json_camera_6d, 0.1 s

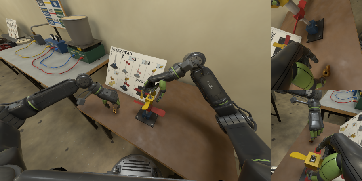R 72 29 431, -26 91 33, -87 -36 32, 34, tips 15 13 124, 15 80 126, 7 44 74, -10 41 64, -22 40 58. L -136 101 551, 0 68 73, -100 -3 3, 24, tips 15 -20 124, 15 -74 125, 6 -44 74, -10 -40 66, -22 -39 60. Base. Camera 528, 0 -68 -73
{"right": {"position": [0.072, 0.029, 0.431], "rotation": [-0.411, 0.204, -0.889, -0.875, -0.364, 0.321], "gripper": 0.034, "thumb": [0.015, 0.013, 0.124], "index": [0.015, 0.080, 0.126], "middle": [0.007, 0.044, 0.074], "ring": [-0.010, 0.041, 0.064], "little": [-0.022, 0.040, 0.058]}, "left": {"position": [-0.136, 0.101, 0.551], "rotation": [-0.041, 0.733, -0.679, -0.999, -0.027, 0.031], "gripper": 0.024, "thumb": [0.015, -0.020, 0.124], "index": [0.015, -0.074, 0.125], "middle": [0.006, -0.044, 0.074], "ring": [-0.010, -0.040, 0.066], "little": [-0.022, -0.039, 0.060]}, "base": [0.000, 0.000, 0.000]}

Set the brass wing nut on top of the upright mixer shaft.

{"right": {"position": [0.082, 0.013, 0.427], "rotation": [-0.460, 0.157, -0.874, -0.834, -0.416, 0.363], "gripper": 0.033, "thumb": [0.015, 0.014, 0.124], "index": [0.015, 0.080, 0.126], "middle": [0.007, 0.044, 0.074], "ring": [-0.010, 0.041, 0.066], "little": [-0.021, 0.040, 0.059]}, "left": {"position": [-0.136, 0.112, 0.565], "rotation": [-0.041, 0.734, -0.678, -0.999, -0.028, 0.030], "gripper": 0.024, "thumb": [0.015, -0.020, 0.124], "index": [0.015, -0.074, 0.125], "middle": [0.006, -0.044, 0.075], "ring": [-0.010, -0.040, 0.067], "little": [-0.021, -0.039, 0.060]}, "base": [0.000, 0.000, 0.001]}
